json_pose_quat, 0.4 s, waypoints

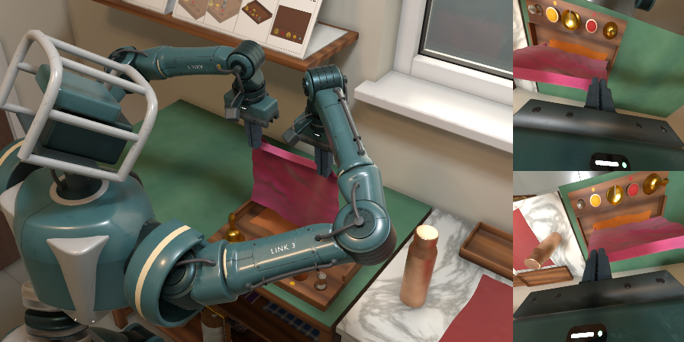R 431 -253 287, 10 0 -99, -4 100 -1, 2. L 425 -74 285, 11 1 -99, -4 100 0, 2. Base. Camera -368 -743 983, 61 51 -60, 63 -77 -2
{"right": {"position": [0.431, -0.253, 0.287], "rotation": [0.051, -0.018, 0.999, -0.003], "gripper": 0.002}, "left": {"position": [0.425, -0.074, 0.285], "rotation": [0.054, -0.020, 0.998, 0.002], "gripper": 0.002}, "base": [0.000, 0.000, 0.000]}

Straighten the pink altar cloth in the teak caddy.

{"right": {"position": [0.402, -0.253, 0.244], "rotation": [0.050, -0.013, 0.999, -0.008], "gripper": 0.003}, "left": {"position": [0.397, -0.076, 0.236], "rotation": [0.053, -0.023, 0.998, 0.008], "gripper": 0.000}}
